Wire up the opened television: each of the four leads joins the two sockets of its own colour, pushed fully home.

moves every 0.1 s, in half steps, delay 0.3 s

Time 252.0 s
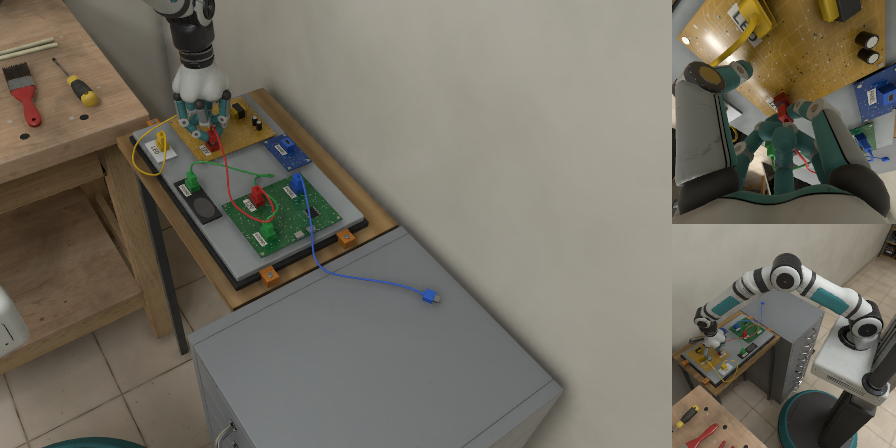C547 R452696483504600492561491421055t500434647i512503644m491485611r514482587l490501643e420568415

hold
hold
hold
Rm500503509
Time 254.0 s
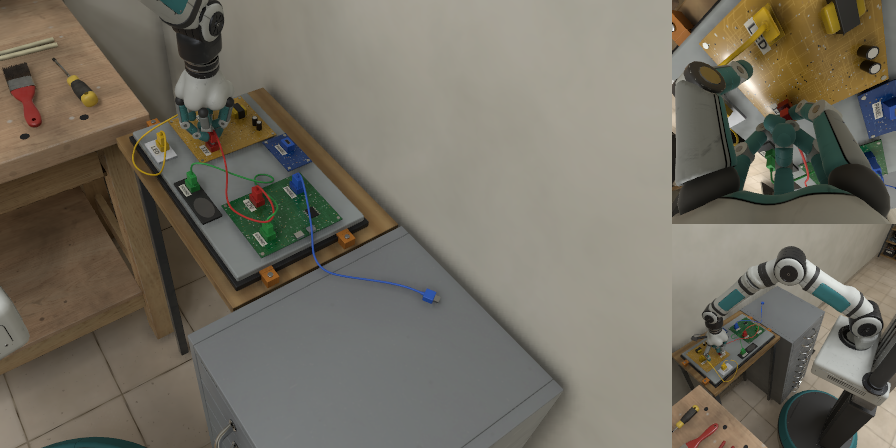C547 R452697485498600503563503422052t500434647i513505644m492487625r513483592l491504642e421567414

R496526495m503507507
R496528495m505512511
Rm506513512
Rm507514513
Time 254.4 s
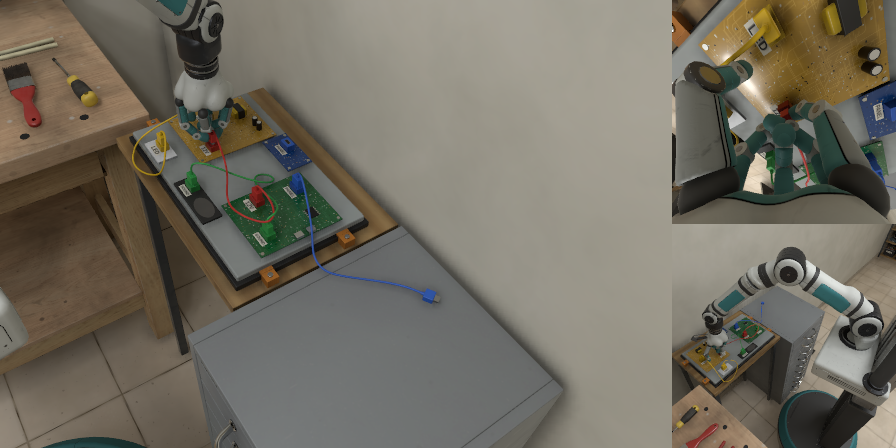C547 R451698485499600503563503422053t500434647i513505644m492487624r513483592l491504642e421567414

Rm509514514
hold
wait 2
R494522499500500500500
R494514499
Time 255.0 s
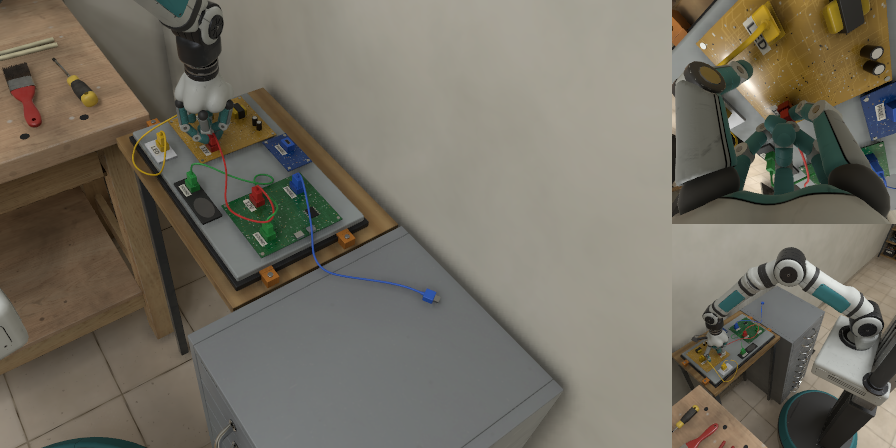C547 R451698484499600503563503422051t500434647i512506644m491489626r513483593l490504642e421567414

R494506499
R497500498
R497494498m503502503
R497494498m505503503
Rm505503503
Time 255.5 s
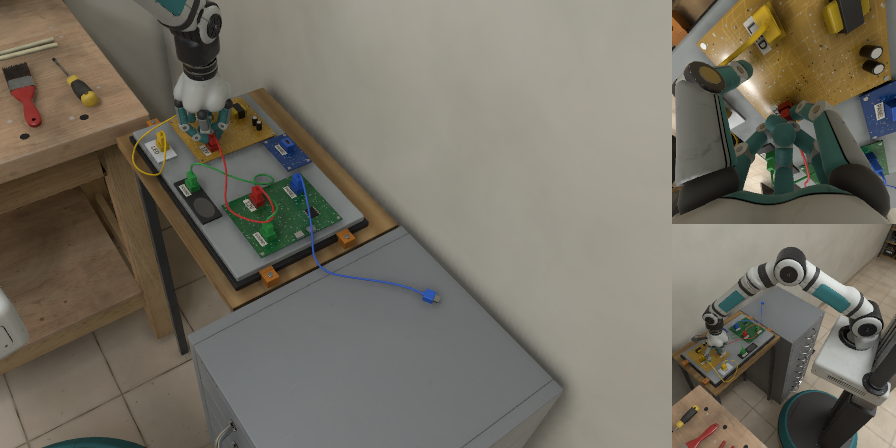C547 R451698484499600502563502422050t500434647i513506644m492491628r513483593l491504642e421567414

Rm503503503l513498492
Rm502503504
hold
hold
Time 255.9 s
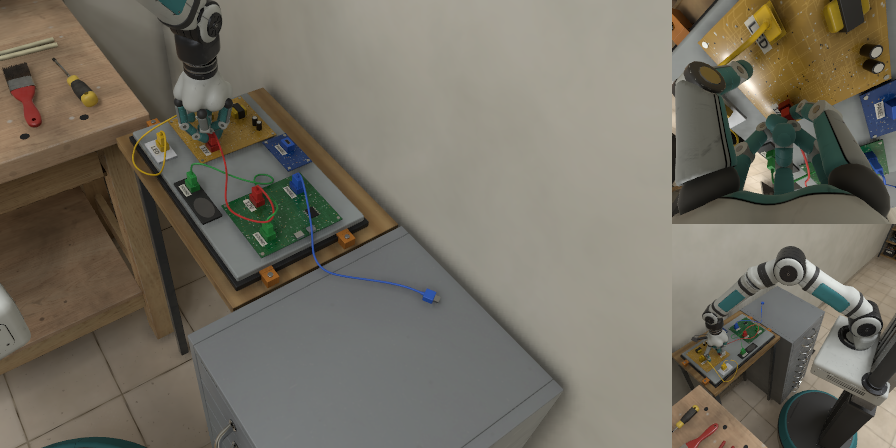C547 R451698484499600502563502422051t500434647i514506645m493489626r513483593l491503643e421566414

Ri509497500m496495490l491497500
Rm495494488
Rm495494488l491497500
Ri510495501m496496489l491496500
Ri503493501m497496490l492494503
Ri499493501m497497490l495495504
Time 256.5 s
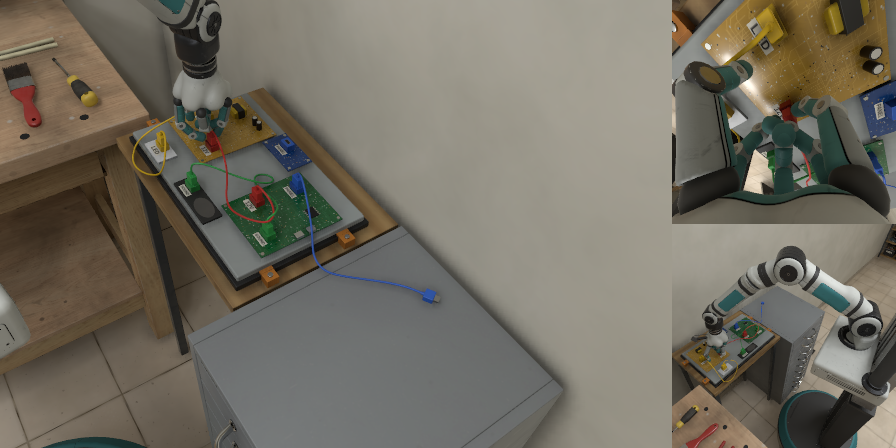C547 R451697485499600503563503422054t500434647i522503645m490486619r512482591l483500642e420566414

Ri497495501m497497490l499496504
Ri497497501m497497490
Rm497497490
Ri499499500m497497489
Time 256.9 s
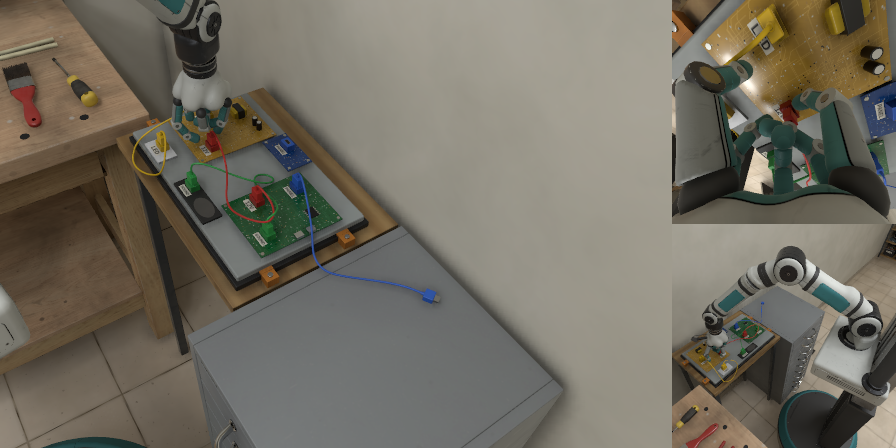C547 R451697484499600503563503422055t500434647i523495646m490485615r513482589l477494646e420566414

hold
Rm497498489
R501496498m497498489
R503480495
R505460491m497497488
R508442491501498498500
R511430488502492497500
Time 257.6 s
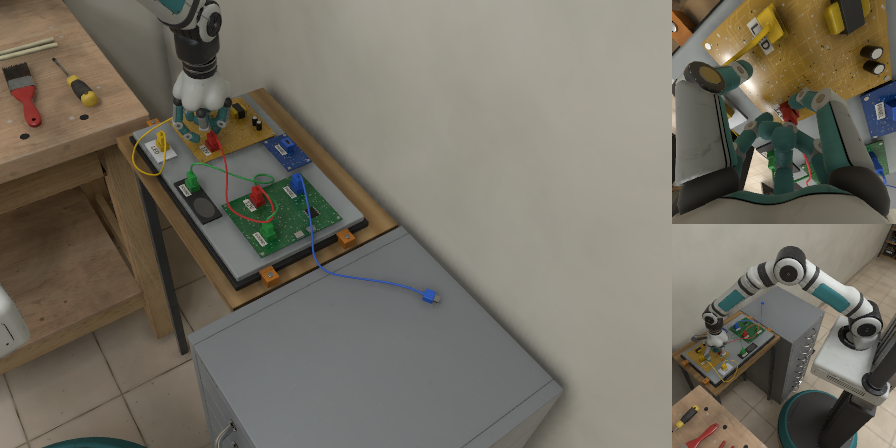C547 R451697484499600503563503422055t500434647i521494646m490485611r513482587l478493647e420565413

R519418479501472489500m496498488
R528412470501454482500
R543420458497444480500
R556436447494440478500
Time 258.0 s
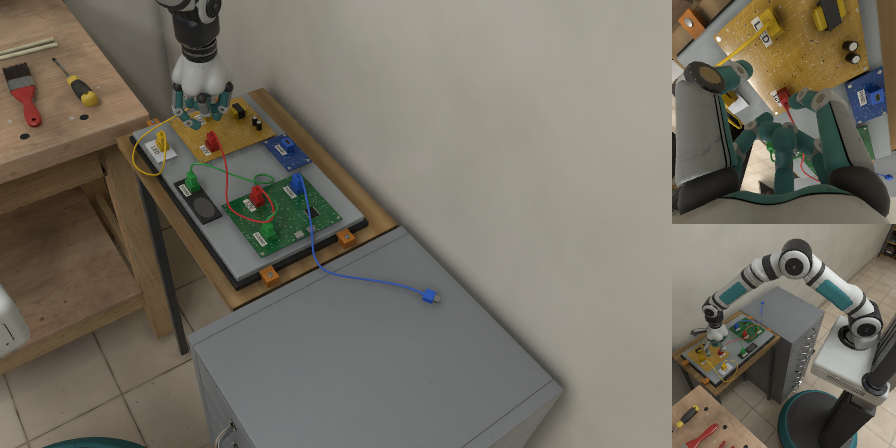C547 R453684483501600504567502426055t500434647i521494646m491485610r514481586l478493647e418555407

R566458441487440479500m497497488
R568476437482440478500
R567490439479438481500
R564496440478438483500
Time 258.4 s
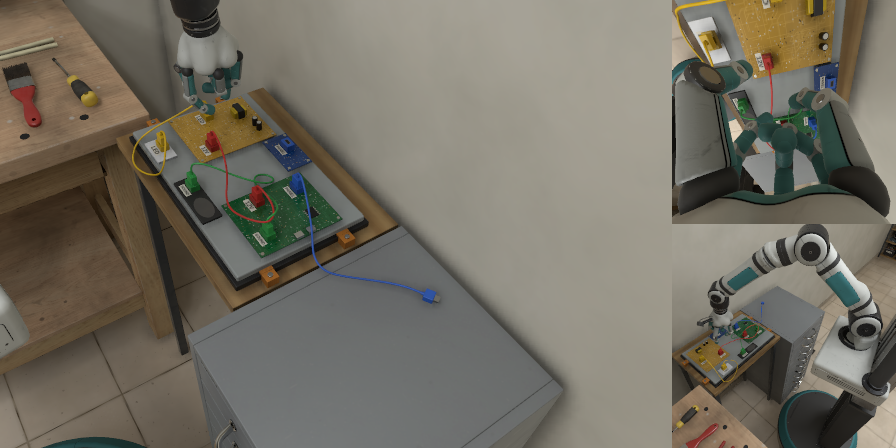C547 R464668473515599505591488461055t500434647i521494646m490485609r514481586l478493647e417545397

R561496441475438483500m497498488
R561496441474438485500
R559498441471438486500
R559496444471438486500
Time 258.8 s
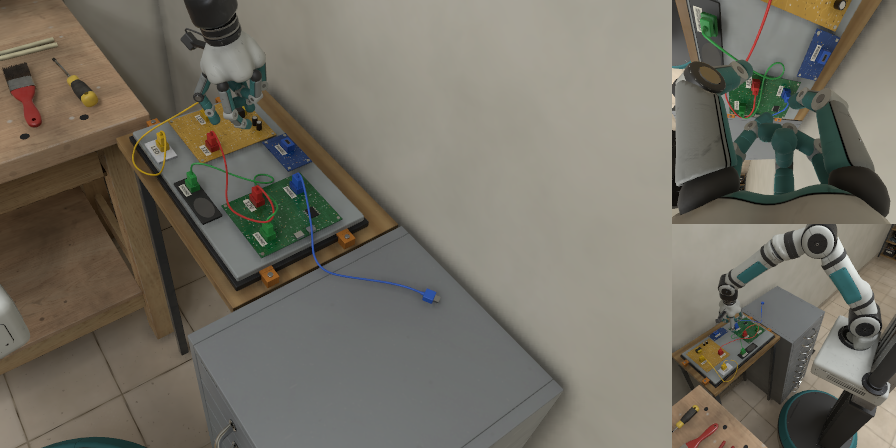C547 R479667460527596499596473509055t500434647i521494646m491485608r514481585l478493647e420542392

R558496446469438489500m497498488
R557496445466438490500
R558498443465440489500
R558498443464440491500
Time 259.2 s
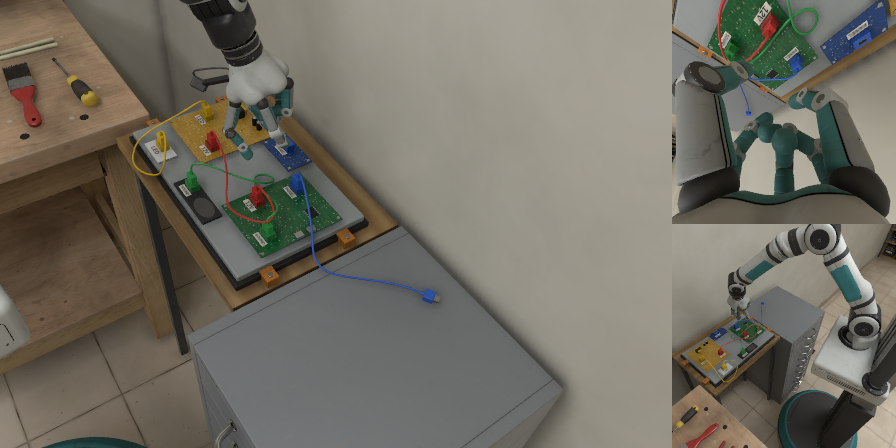C547 R492666448539592495577471557055t500434647i521494646m491485608r514482585l478493647e423541389

R558498446463442493500
R559498444463442493500
R560500442462442494500
R560502442459444495500
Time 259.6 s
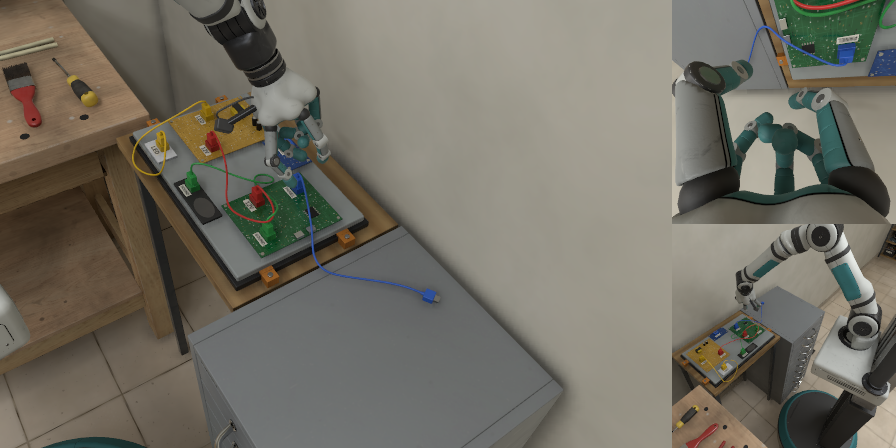C547 R505666436548587490540488591055t500434647i521494646m491485608r514482585l478493647e427541385

R559510444458446497500
R560522447457446499500
R556536449457446503500m497498488
R554548455456448505500
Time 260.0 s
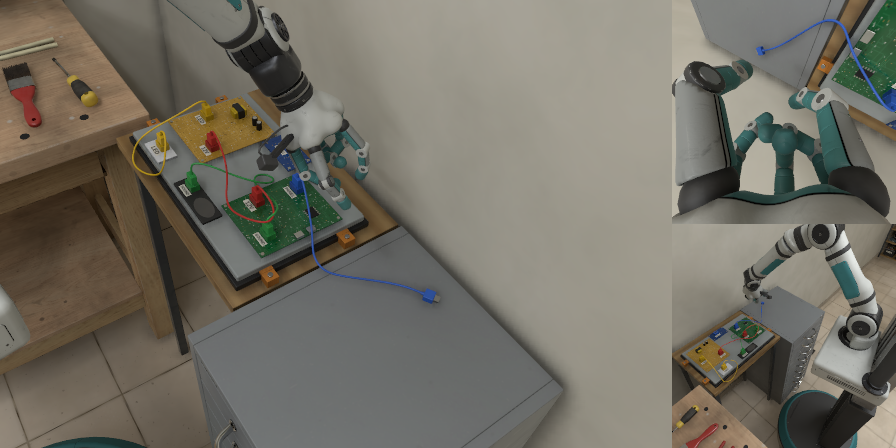C547 R519666424556582488498516599055t500434647i521494646m491485608r514482585l478493647e432543382

R548562460458448506500
R542572466458448506500
R537576471459450507500
R533578475463456509500m497497488
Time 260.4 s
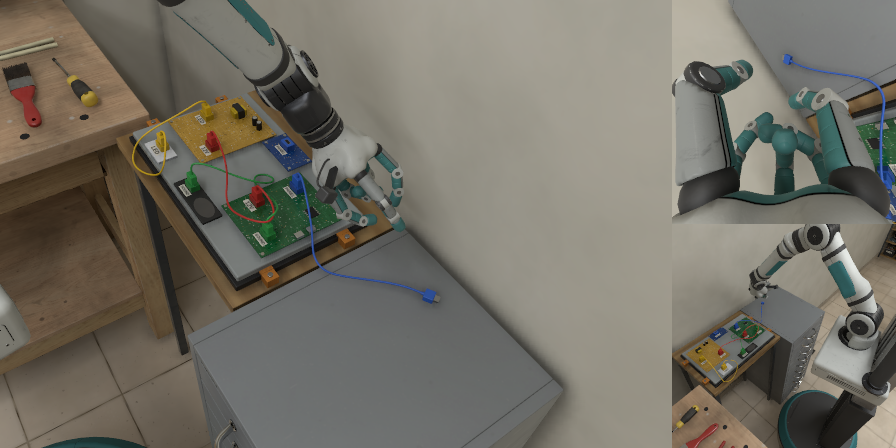C547 R533677413559579484455548575055t500434647i521494646m491485607r514482585l478493647e442551383

R528568479471464506500
R522556482479474504500
R517540487489484503500
R510528490495492501500
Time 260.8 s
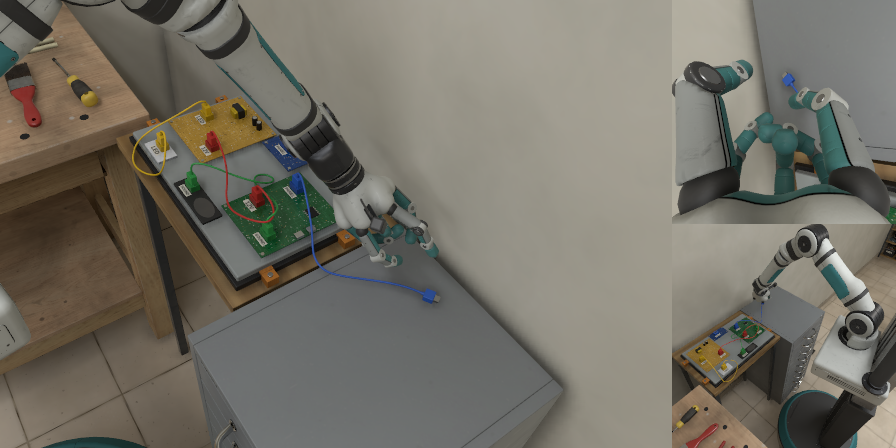C547 R540693408560578482434561544055t500434647i521494646m491485607r514482584l478493647e452563385

R506512494
hold
hold
hold
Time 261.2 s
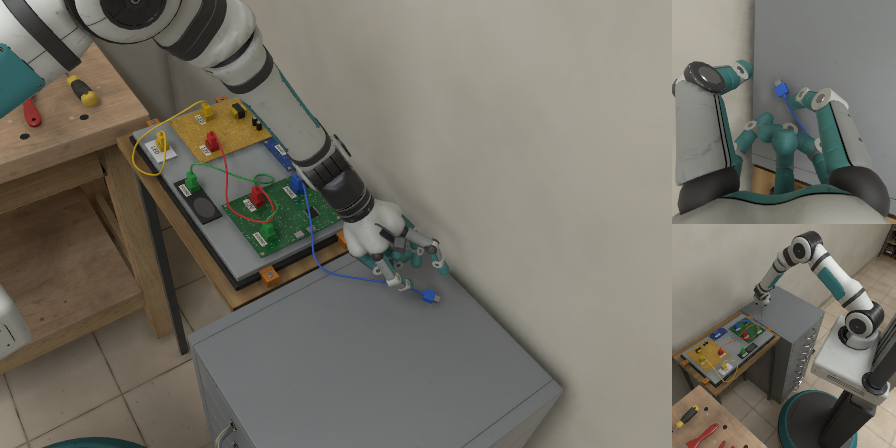C547 R543701406560578482428562531055t500434647i521494646m491485607r514482584l478493647e455569385

hold
hold
hold
R498498499
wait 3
R503506499498502499500
R507514499498504496500
R514524499497510494500
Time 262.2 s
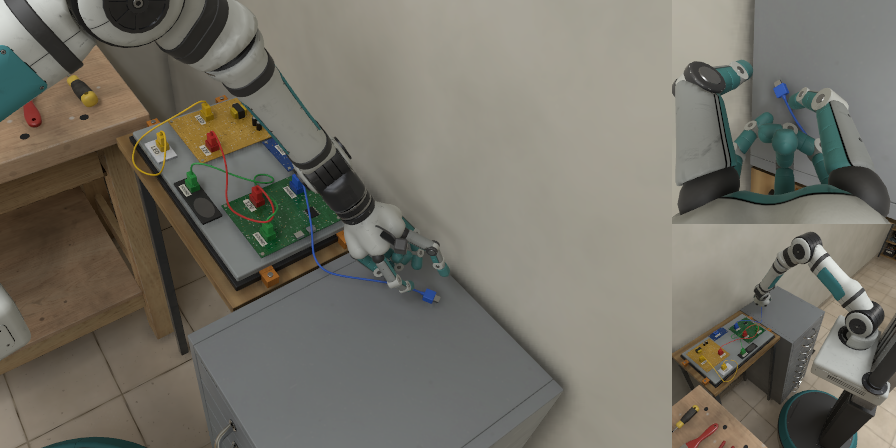C547 R543701406560578482428562531055t500434647i521494646m491485607r514482584l478493647e455569385

R518530497493516492500
R522530494493512492500
R521526491497506494500
R517520491
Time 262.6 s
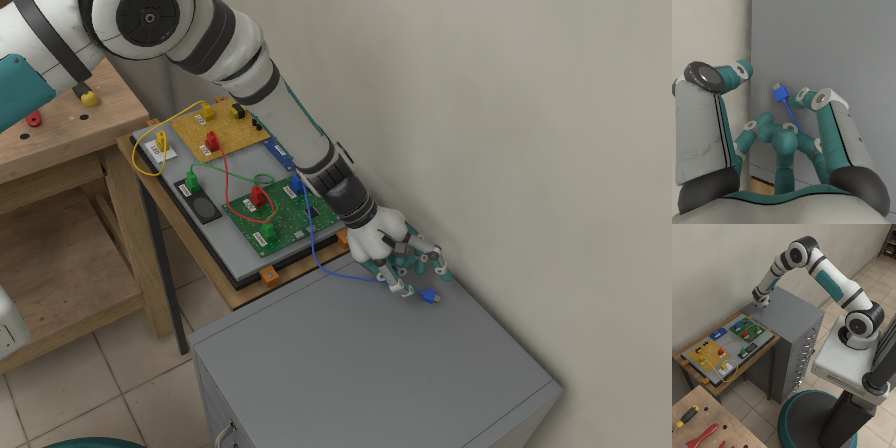C547 R546706405562575475433566534055t500434647i521494646m491485607r514482584l478493647e458576388

R511512493
R505504496
R501500498
Ri500499501
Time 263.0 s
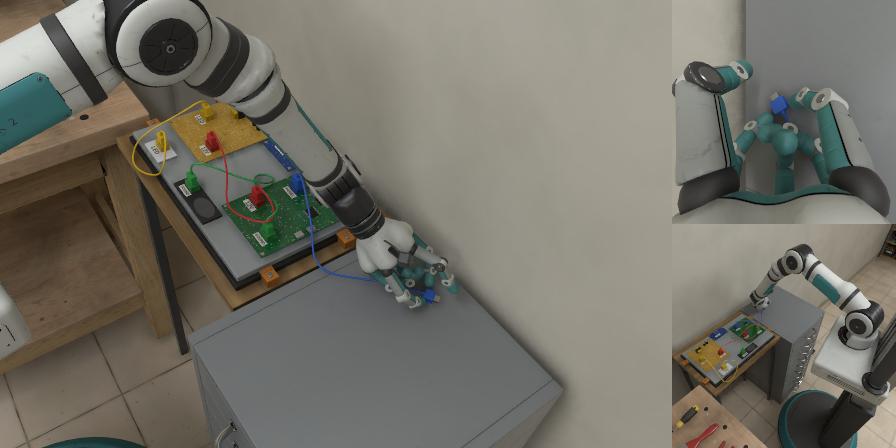C547 R550711404563573472436568535055t500434647i521494646m491485607r514482584l478493647e460583389

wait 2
Ri501500501
R499496497i501501500
Ri501502500
hold
Ri500500499
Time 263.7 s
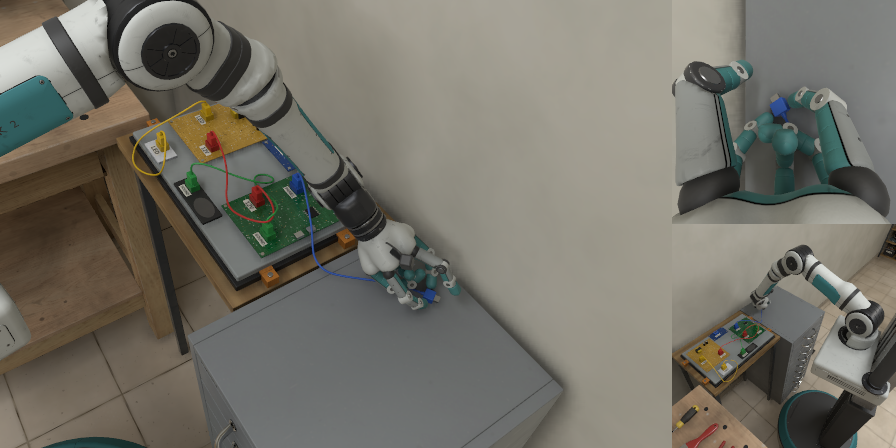C547 R550711404563573473436568535055t500434647i521493647m491485607r514482584l478493647e460583389

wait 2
Ri491502500l509503500
Ri489503498l511503498
Ri488503497l512504497
Ri486505494l515504493
Rl515504493
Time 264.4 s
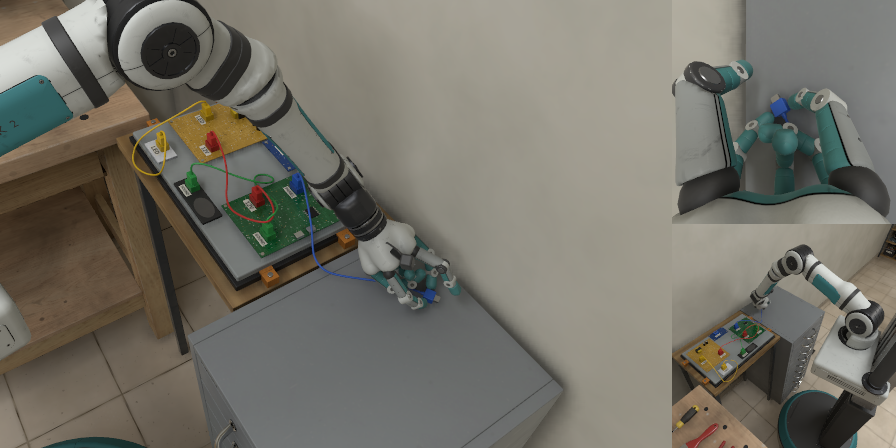C547 R551711404563573473436568535055t500434647i516495647m491485607r514482584l484495647e460583388

hold
Ri486504493l514502493
hold
Rl514501493
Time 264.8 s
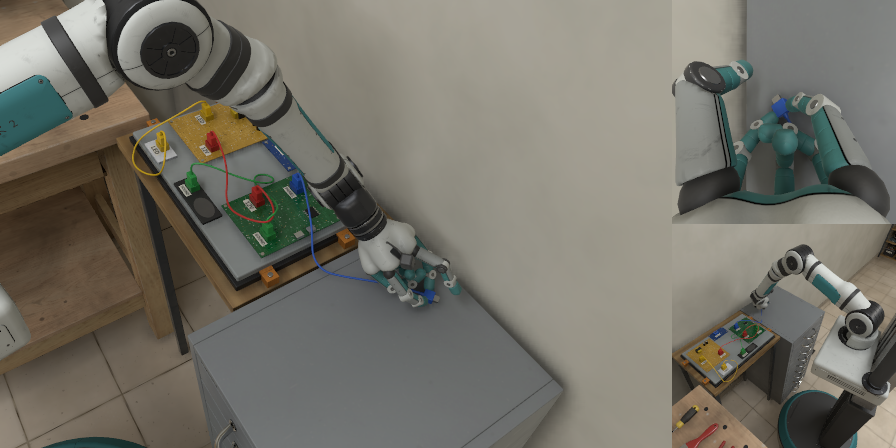C547 R551710404563573472436569535055t500434647i516496648m491485607r514482584l485497647e460583389

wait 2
R496486502502502501500
R494468506503504499500
R492446509509510496500
R490432510515518495500
R489416515521526491500
R486408520527532490500
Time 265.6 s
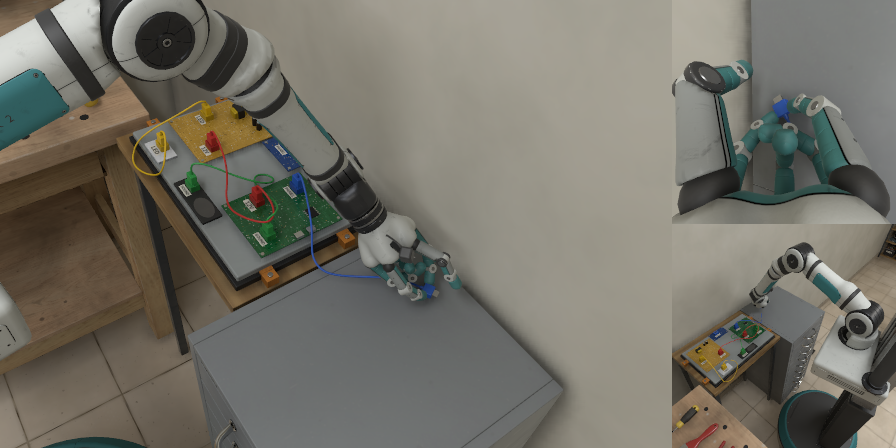C547 R550704405563573472438568540055t500434647i516498647m491485607r514482584l485497647e458578388

R479408529530534492500
R474414538532536493500
R466428552532536493500
R460444562533536494500
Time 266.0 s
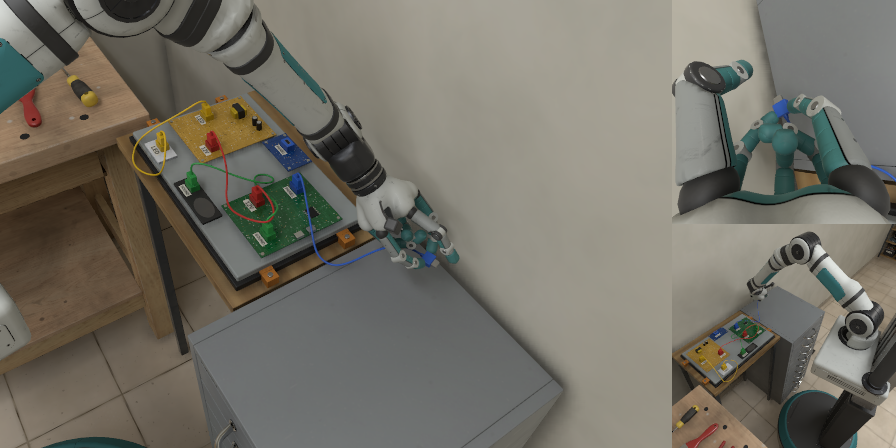C547 R547686410562574473454562564055t500434647i516498647m491485607r514482584l485497647e451564387

R454462573536536497500
R452476576534538501500
R451486578535538504500
R451492578535538504500
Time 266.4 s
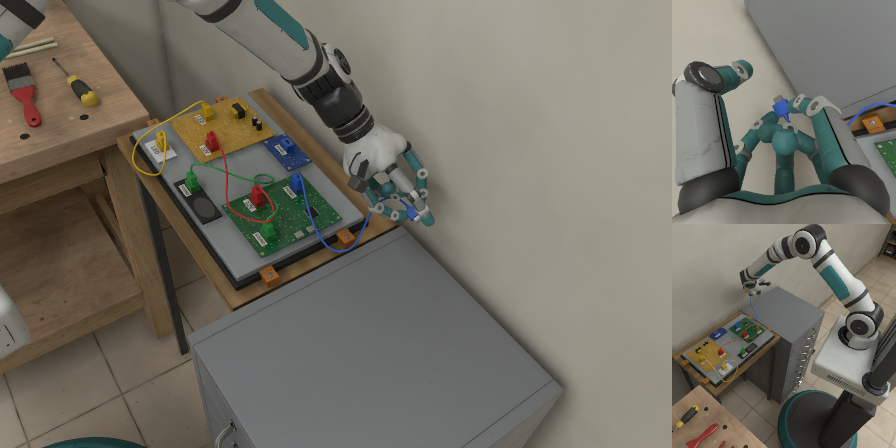C547 R538673424558578476478543587055t500434647i516498647m491485607r514482584l485497647e443557389

R449492577534540505500
R449492577534542508500
R451492578534540508500
R452492576534540510500
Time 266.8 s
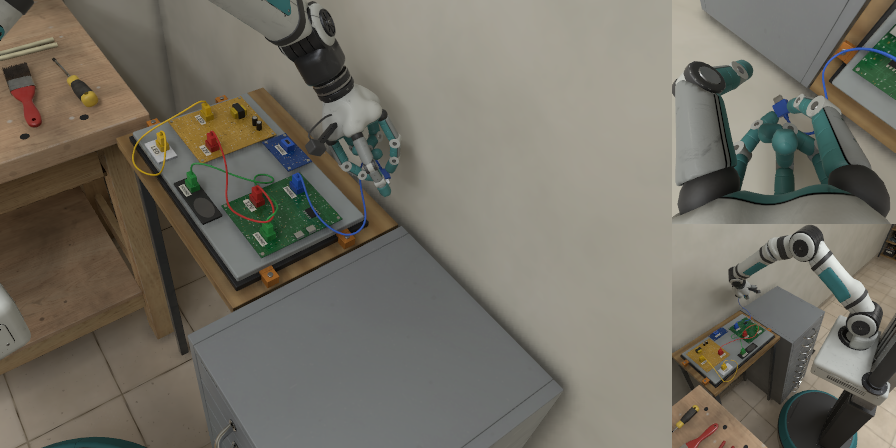C547 R527671442549585481505519598055t500434647i516498647m491485607r514482584l485497647e439557395

R452492576532540513500
R452492576531540515500
R451496578531538515500
R451502578528536516500
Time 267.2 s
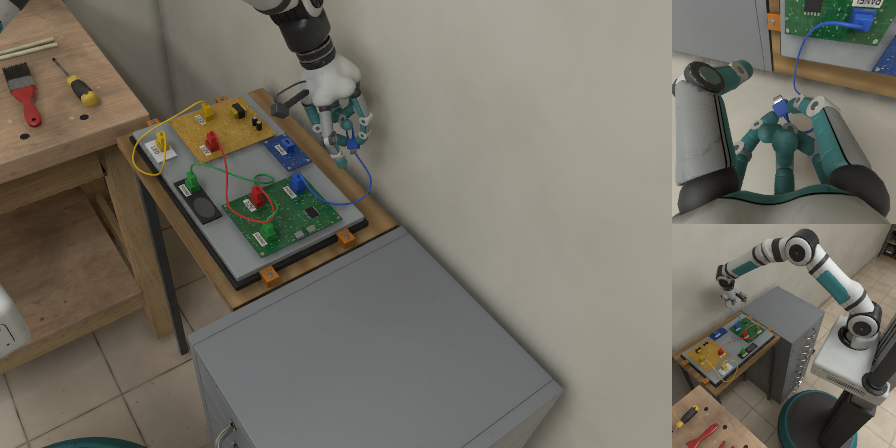C547 R516670460538592489536497593055t500434647i516498647m491485607r514482584l485497647e436560399

R452518576524534518500
R456536569521532519500
R463556557517532519500
R473568544514530520500
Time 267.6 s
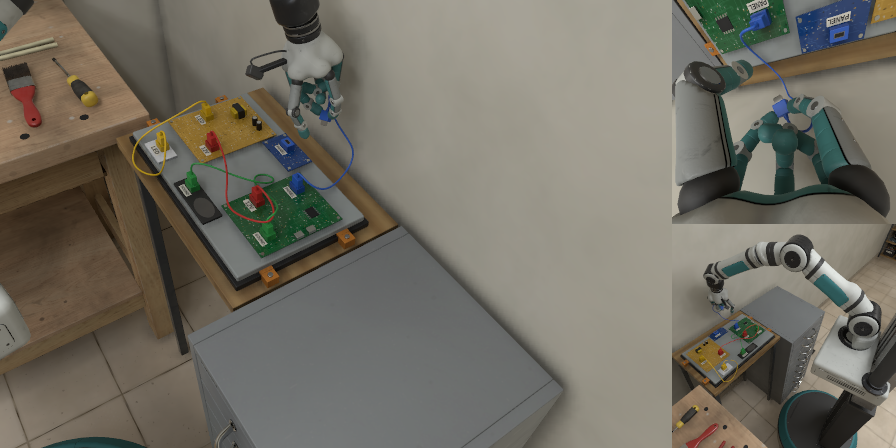C547 R505672478524597499561485577055t500434647i516498647m491485607r514482584l485497647e435565405

R482566527509524517500
R489556515506516513500
R493542508505510507500
R495530504
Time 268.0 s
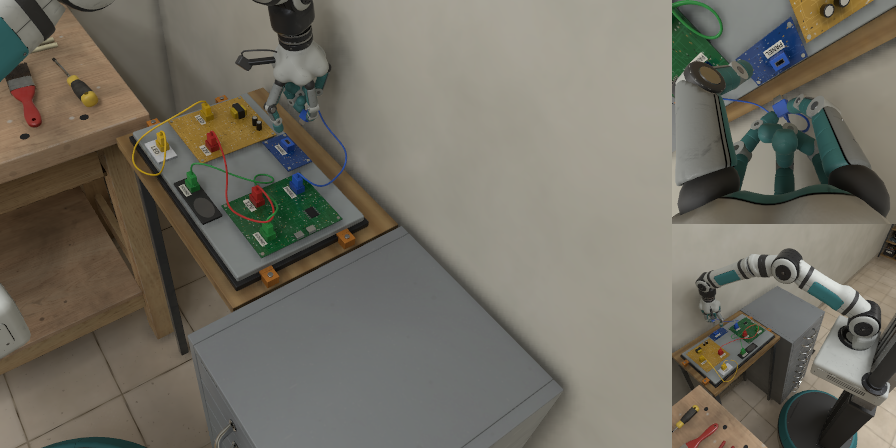C547 R498686489511599504579488560055t500434647i516498647m491485607r514482584l485497647e437579411

R497514501
hold
hold
hold
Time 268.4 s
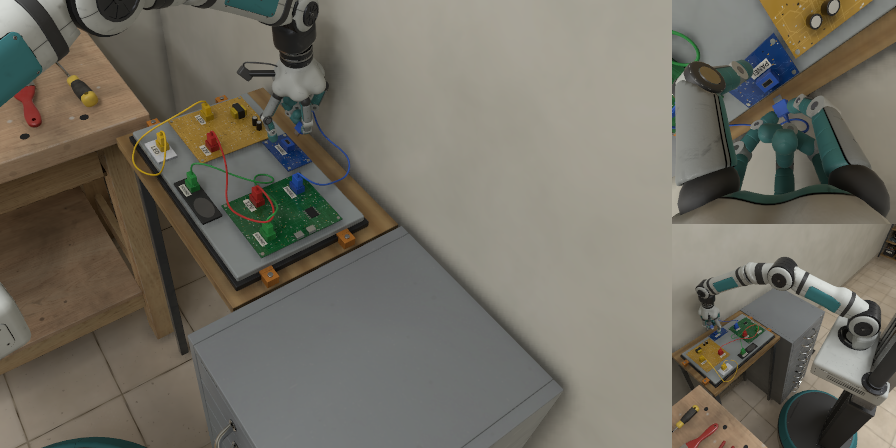C547 R496693491508599506582490557055t500434647i516498647m491485607r514482584l485497647e438585412

hold
hold
hold
R500496496
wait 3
R499506497498496499500
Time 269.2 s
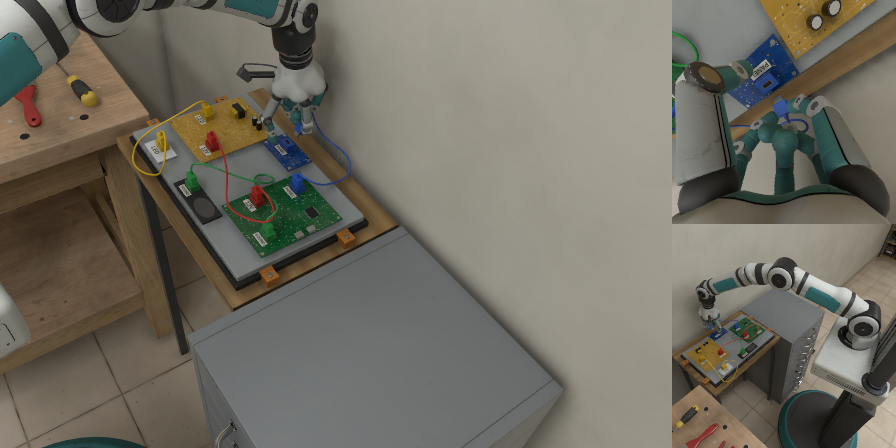C547 R497693490508599506582490557055t500434647i516498647m491485607r514482584l485497647e438584412

R496512495497494498500
R493512492497494498500
R490508490
R486500488501498498500
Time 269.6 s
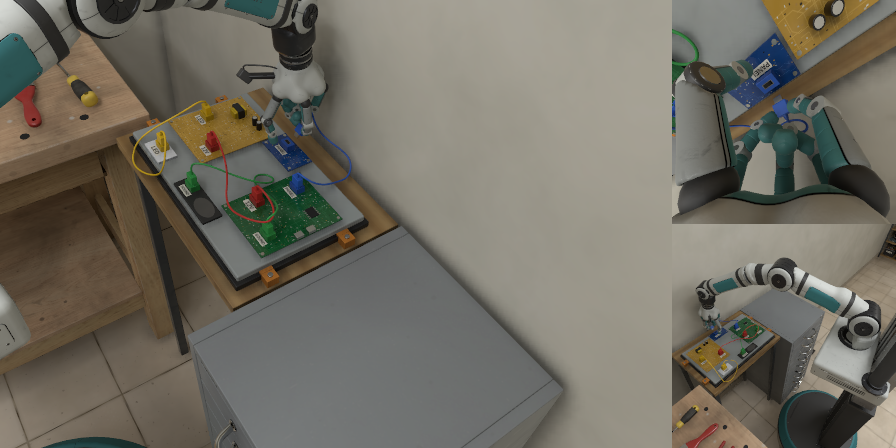C547 R496695490509599505580490559055t500434647i516498647m491485607r514482584l485497647e438585413

R485494489
R485492487
R485494487
R486498488499500502500
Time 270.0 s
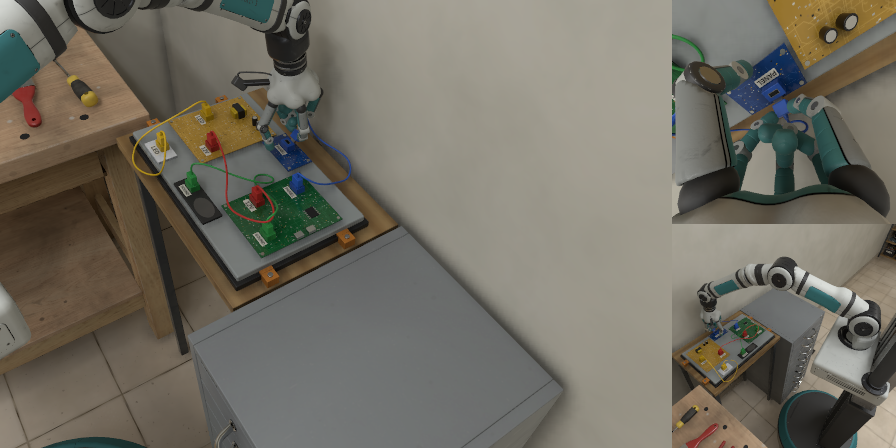C547 R494695488510599505579489560055t500434647i516499647m491485607r514482584l485497647e437582412

R488498489
R493498492
hold
R501494498
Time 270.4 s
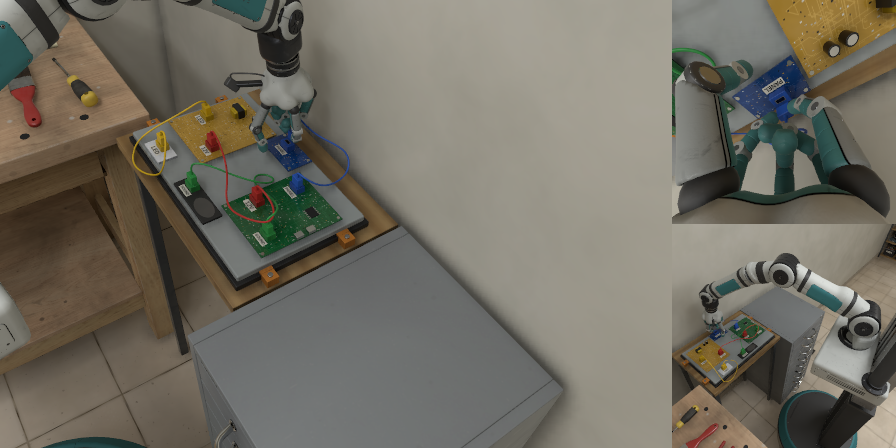C547 R491695486510599504579490560055t500434647i516499647m491485607r514482584l485497647e436579412

R503490499
R499484497504500498500
R494482494507502495500
R489488491513502494500
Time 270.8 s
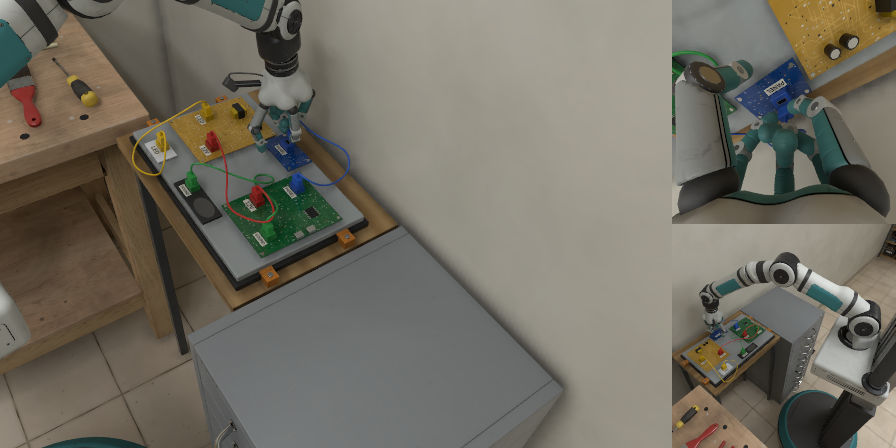C547 R491694487510599504579490560055t500434647i516499647m491485607r514481584l485497647e436578412

R484496488516502493500
R486500488512502495500
R490500490506500497500
hold
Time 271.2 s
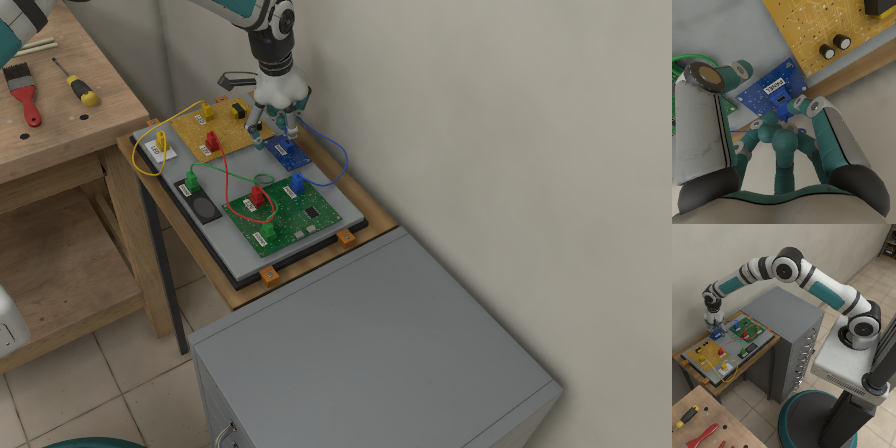C547 R489692485514598512579481558055t500434647i516499647m491485607r514482584l485496647e433571409

hold
hold
hold
hold
